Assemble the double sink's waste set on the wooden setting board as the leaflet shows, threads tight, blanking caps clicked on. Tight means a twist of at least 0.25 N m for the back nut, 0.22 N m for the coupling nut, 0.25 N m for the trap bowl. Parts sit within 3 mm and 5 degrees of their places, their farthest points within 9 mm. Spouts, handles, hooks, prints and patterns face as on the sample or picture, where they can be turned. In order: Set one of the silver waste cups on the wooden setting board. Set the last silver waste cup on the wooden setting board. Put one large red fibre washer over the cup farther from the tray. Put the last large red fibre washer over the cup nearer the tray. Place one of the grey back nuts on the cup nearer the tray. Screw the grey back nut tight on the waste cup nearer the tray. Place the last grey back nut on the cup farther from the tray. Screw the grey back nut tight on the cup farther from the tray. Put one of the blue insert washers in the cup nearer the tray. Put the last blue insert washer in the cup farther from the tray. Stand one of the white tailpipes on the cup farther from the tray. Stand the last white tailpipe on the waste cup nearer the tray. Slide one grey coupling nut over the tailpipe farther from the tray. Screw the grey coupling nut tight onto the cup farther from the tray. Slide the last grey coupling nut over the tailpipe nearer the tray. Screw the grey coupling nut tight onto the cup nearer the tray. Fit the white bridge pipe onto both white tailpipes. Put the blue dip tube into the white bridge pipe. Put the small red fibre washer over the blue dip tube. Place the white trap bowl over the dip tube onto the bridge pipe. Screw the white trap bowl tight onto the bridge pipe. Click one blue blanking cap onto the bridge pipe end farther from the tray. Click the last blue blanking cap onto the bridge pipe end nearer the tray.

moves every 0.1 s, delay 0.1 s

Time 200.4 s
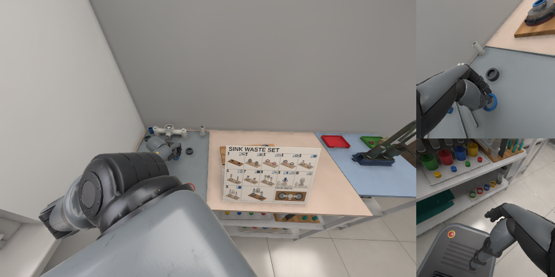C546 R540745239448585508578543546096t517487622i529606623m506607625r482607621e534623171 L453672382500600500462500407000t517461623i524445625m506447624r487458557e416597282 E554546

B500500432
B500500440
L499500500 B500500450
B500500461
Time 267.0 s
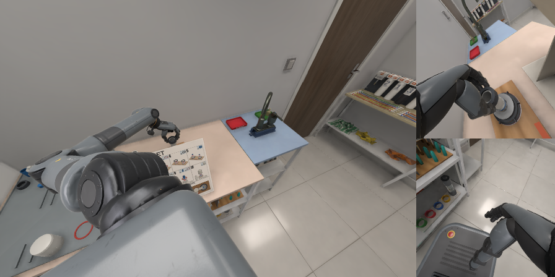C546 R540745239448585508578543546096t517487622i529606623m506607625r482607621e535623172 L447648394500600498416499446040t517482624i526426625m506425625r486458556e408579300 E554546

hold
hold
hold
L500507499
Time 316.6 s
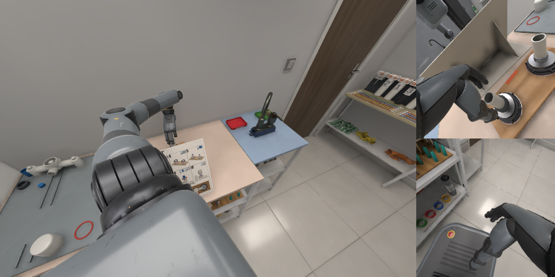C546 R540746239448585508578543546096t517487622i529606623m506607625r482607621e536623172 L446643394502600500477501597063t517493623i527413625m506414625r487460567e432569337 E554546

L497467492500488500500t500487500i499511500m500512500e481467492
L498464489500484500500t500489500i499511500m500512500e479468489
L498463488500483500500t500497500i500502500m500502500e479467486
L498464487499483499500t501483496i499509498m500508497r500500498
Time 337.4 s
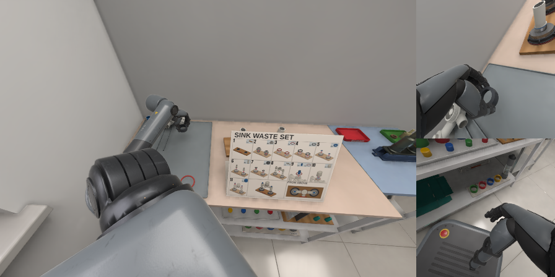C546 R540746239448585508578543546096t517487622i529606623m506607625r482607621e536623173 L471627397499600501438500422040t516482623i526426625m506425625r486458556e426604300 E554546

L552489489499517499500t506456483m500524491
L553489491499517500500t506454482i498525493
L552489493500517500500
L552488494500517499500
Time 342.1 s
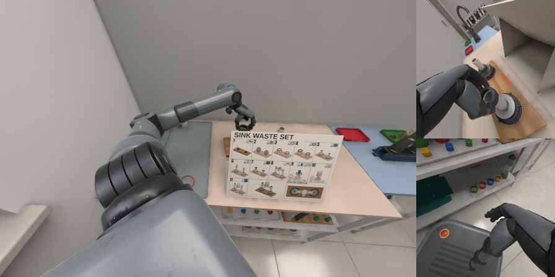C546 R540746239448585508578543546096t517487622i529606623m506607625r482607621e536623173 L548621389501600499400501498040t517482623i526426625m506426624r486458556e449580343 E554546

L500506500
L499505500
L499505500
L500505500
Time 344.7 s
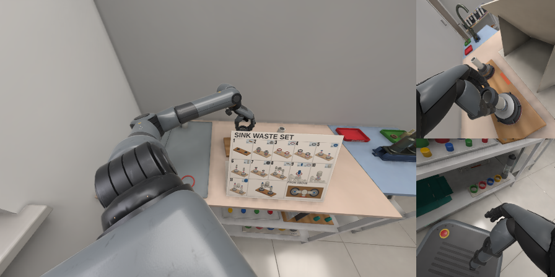C546 R540746239448585508578543546096t517487622i529606623m506607625r482607621e536623173 L547622389501600499400501498040t516483624i526426625m506426624r486458556e449580343 E554546

L500501500
L501503500500500501500
L501504499
L500504499
L500504499
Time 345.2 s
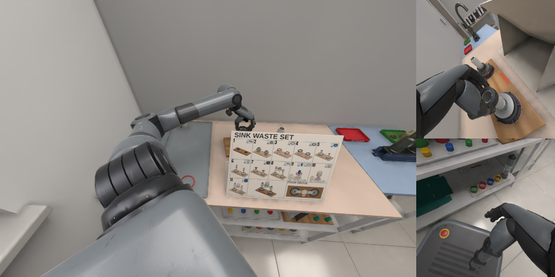C546 R540746239448585508578543546096t517487622i529606623m506607625r482607621e536623173 L548623389500600499400500498040t516483624i526426625m506426624r486458556e450581343 E554546

L500503500
L500503500
hold
hold
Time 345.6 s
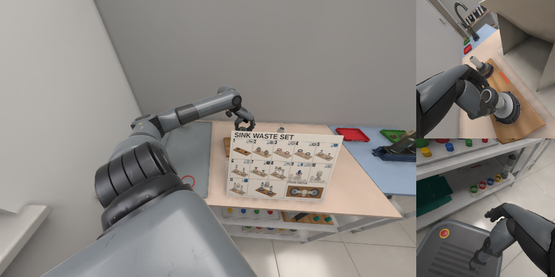C546 R540746239448585508578543546096t517487622i529606623m506607625r482607621e536623173 L548625389500600499400500498040t516483624i526426625m506426624r486458556e450581343 E554546

hold
L500507500
L500515500
L500519500
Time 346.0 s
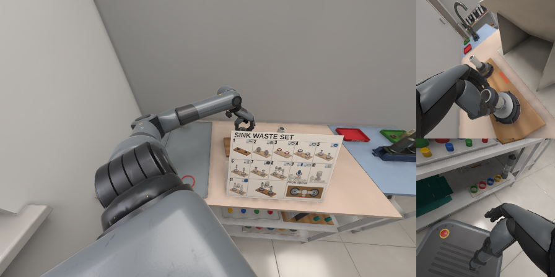C546 R540746239448585508578543546096t517487622i529606623m506607625r482607621e536623173 L548627389500600499400500498040t516483624i526426625m506426624r486458556e450582342 E554546

L500519500
L500519500
L500518500
L500515500
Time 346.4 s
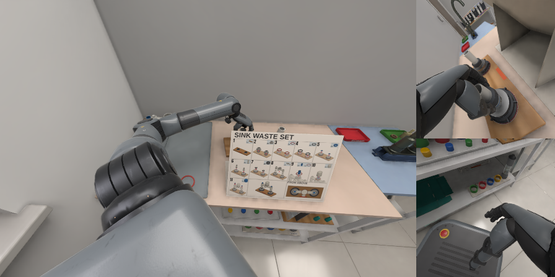C546 R540746239448585508578543546096t517487622i529606623m506607625r482607621e536623173 L548635389500600499400500498040t516483624i526426625m506426624r486458556e451585341 E554546

L500511500
L500506500
hold
hold
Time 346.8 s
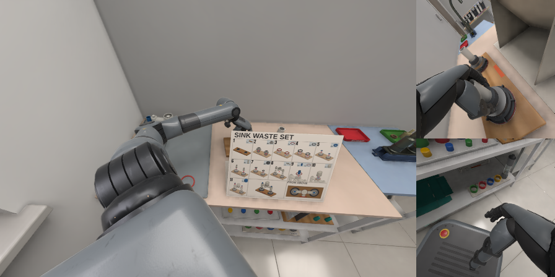C546 R540746239448585508578543546096t517487622i529606623m506607625r482607621e536623173 L548639389500600499400500498040t516483624i526426625m506426624r486458556e451587341 E554546

L500501500500502500500
L500502500500505500500
L499503500500516501500
L499503500500532501500
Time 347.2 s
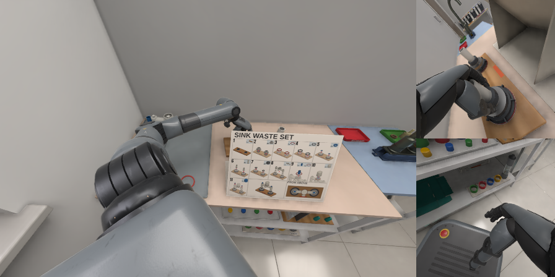C546 R540746239448585509578543546096t517487622i529606623m506607625r482607621e536623173 L548639389500600499400500505040t517483624i526426625m506426624r486458556e454586342 E554546

L499503501500543501500
L499504501499547500500t505455483i498524493m500524490
L499504501499547500500
L500503501500547500500t505454482
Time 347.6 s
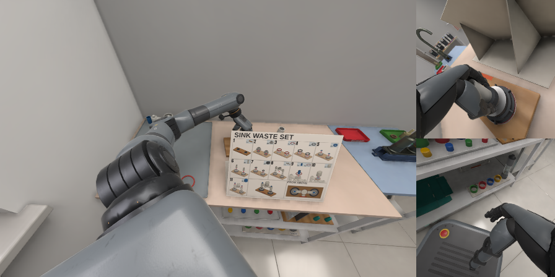C546 R540746239448585509578543546096t517487622i529606623m506607625r482607621e536623173 L547639390500600499421501561040t517483624i526426625m506426624r486458556e472583347 E554546

L500503502500548500500m500525490
L500504502500548500500i498525493
L500503501500537500500
L500503501500519501500
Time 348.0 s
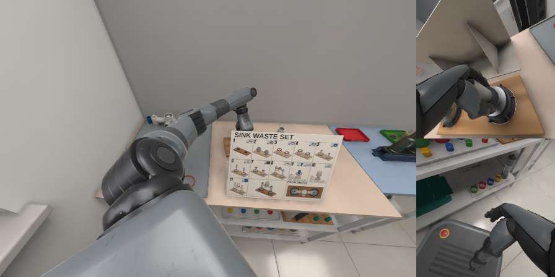C546 R540746240448585509578543546096t517487622i529606623m506607625r482607621e536623173 L547639390501600498478502598040t517483624i526426625m506426624r486458556e495577348 E554546

hold
hold
hold
L500500500501499500500t502475494i499513497m500513496
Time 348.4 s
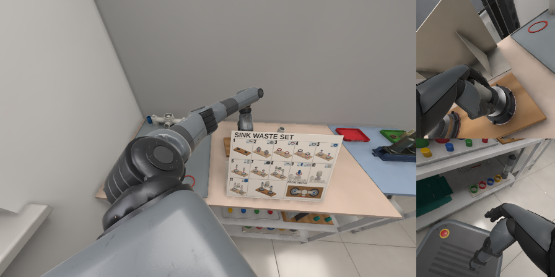C546 R540746239448585509578543546096t517487622i529606623m506607625r482607621e536623173 L547639390500600498488502599040t517483624i526426625m506426624r486458556e497576347 E554546

L500499500502497500500t501500500i500501500m500501500
L500499500501492500500t500501500i500499500m500499500
L500499500500484500500t500501500i500498500m500499500
L500500501500470500500t500501500i500498500m500498500
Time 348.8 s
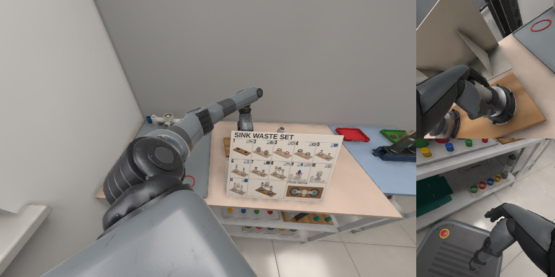C546 R540746239448585508578543546096t517487622i529606623m506607625r482607621e536623173 L547639389500600500479500598045t516486624i526425625m506424625r486458556e490578348 E554546

L500500500500456499500t500501500i500498500m500498500
L499499500500450499500t501507500i501492500m500491500r500501504
L499498499500449499500t501505500i501491500r500502506
L501499499500448499500t500503500i501494500m500495500r500502508e444508488
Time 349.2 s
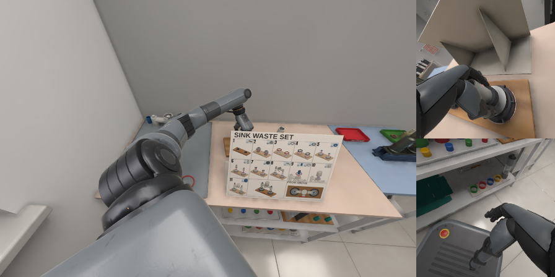C546 R540746239448585508578543546096t517487622i529606623m506607625r482607621e536623172 L547639389499600500425499566054t517489624i527419625m506419625r487458558e468585345 E554546

L502499499500448499500t500499500i500500499m500501500
L501499499500449499500i500502500m500501500r500500504
L501499499500453498500m500501500
L502499499500470498500r500500502
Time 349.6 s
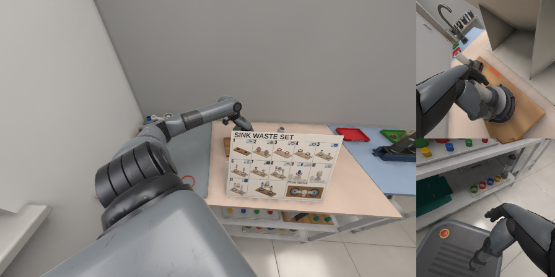C546 R540746239448585508578543546096t517487622i529606623m506607625r482607621e536623173 L547639389499600500400499496057t517490624i527417625m506417625r487460565e450586340 E554546

L502500499500488499500
hold
hold
hold
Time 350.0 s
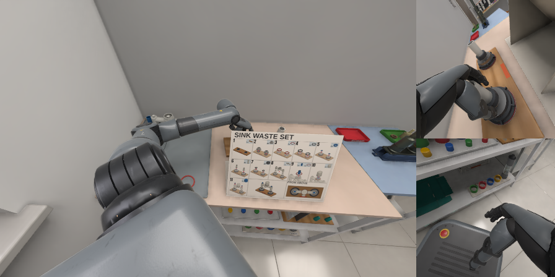C546 R540746239448585508578543546096t517487622i529606623m506607625r482607621e536623173 L548639389500600500403500477056t517490624i527417625m506417625r487460567e448587339 E554546

hold
L499500500
hold
L499500500
L499500500
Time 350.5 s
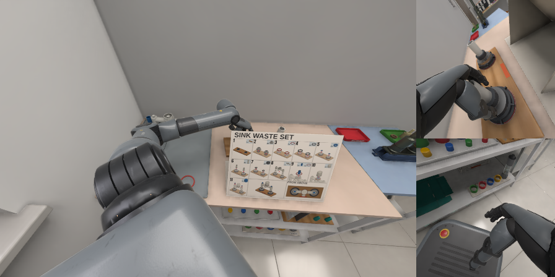C546 R540746239448585508578543546096t517487622i529606623m506607625r482607621e536623173 L548639389500600500403500478056t517490624i527417625m506417625r487460567e448587339 E554546

hold
hold
Lt500495500i500505500m500505500
L500501501500502500500
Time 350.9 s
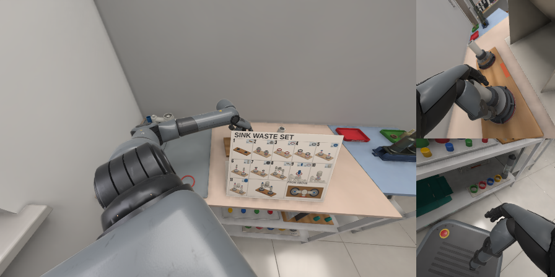C546 R540746239448585508578543546096t517487622i529606623m506607625r482607621e536623173 L547639389500600500403500478055t517489624i527418625m506418625r487460567e448587339 E554546

L499502501500503500500i500505500m500505500
L499502500500504500500t500496500i500504500m500505500
L499501500501514501500t500496500
L499501500500532501500t500498500m500501500
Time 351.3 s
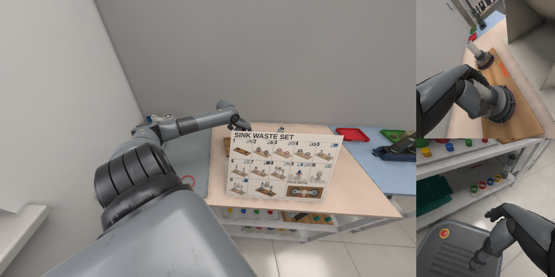C546 R540746239448585508578543546096t517487622i529606623m506607625r482607621e536623173 L547640389500600500401500489045t517484624i526423625m506423625r487460567e449586340 E554546

L499501501500546501500t500487498i499507499m500506498r500500498
L499502501500551500500t501476495i499513498m500511497r500500497
L500503500500552500500m500512497
L500503500500552500500i499514497m500512497r500500497
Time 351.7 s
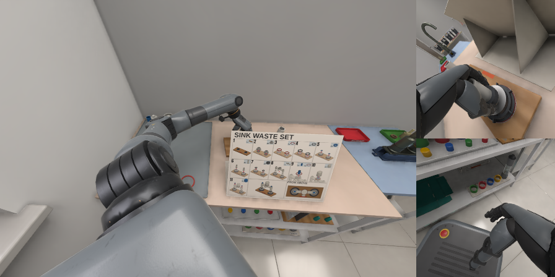C546 R540746239448585508578543546096t517487622i529606623m506607625r482607621e536623173 L547640390500600501417500556041t517482623i526424625m506424624r487460564e466584346 E554546

L500503500500552501500t501482497i499511498m500510498r500500497
L500503501500552501500t501485497i499510498m500509498r500500497
L499503501500548501500t501488498i499508499m500507499r500500497
L499502500500530501500t501490498i499507499m500506499r500500497
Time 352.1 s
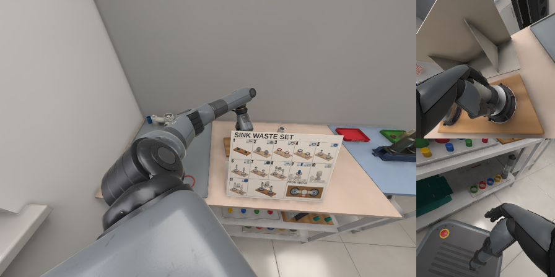C546 R540746239448585509578543546096t517487622i529606623m506607625r482607621e536623173 L547640390502600500478501598042t517483623i526424625m506424624r487460561e491578348 E554546

L499502501501511502500
L499502501501502501500m500505499r500499498
Lt501488499m500506499
L500500500t501490499i500506499m500505499
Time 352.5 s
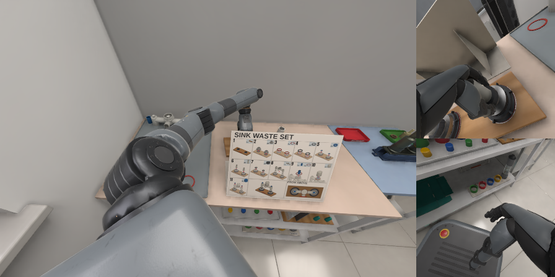C546 R540746239448585509578543546096t517487622i529606623m506607625r482607621e536623173 L547640390502600500488500599042t517483623i526424625m506424624r487459558e495576348 E554546

L500500500500499501500t500497500i500502500m500502500
L499500501500497501500t500501500i500499500m500499500r500501501
L499500501500491501500t500501500i500498500m500499500
L499500500500484501500t500502500i500498500m500498500
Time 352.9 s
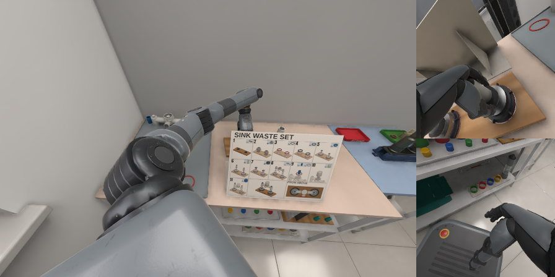C546 R540746239448585508578543546096t517487622i529606623m506607625r482607621e536623173 L547640390500600500482500598045t517485624i526422625m506423625r487460558e493577348 E554546

L499500500500470500500t500502500i500498500m500498500
L499500500500456500500t500505500i500495500m500495500r500500501
L499499500500450499500r500500504
L499499499500449499500r500500505e439510491
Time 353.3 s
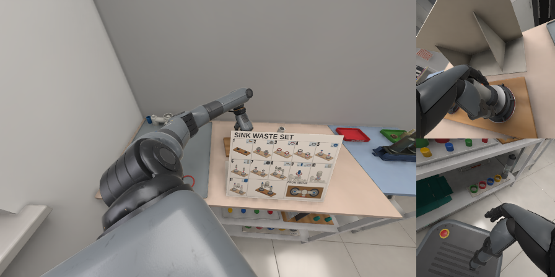C546 R540746239448585508578543546096t517487622i529606623m506607625r482607621e536623172 L547640390499600500431499573054t517489624i527418625m506418625r487460560e473583347 E554546

L500499499500448499500t500501500r500500506
L501499499500448499500
L501499499500450499500
L502499499500453498500r500500501
